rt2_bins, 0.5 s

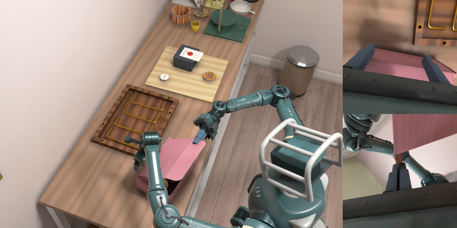R 426 -33 208, -3 100 1, -44 -1 -90, 3. L 601 101 115, 26 -7 -96, 1 -100 8, 100. Base. Camera 57 747 1436, 34 -54 -77, -85 -53 0

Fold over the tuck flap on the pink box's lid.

0 123 128 115 130 65 127 249 124 102 105 127 133 128 23 128 128 128
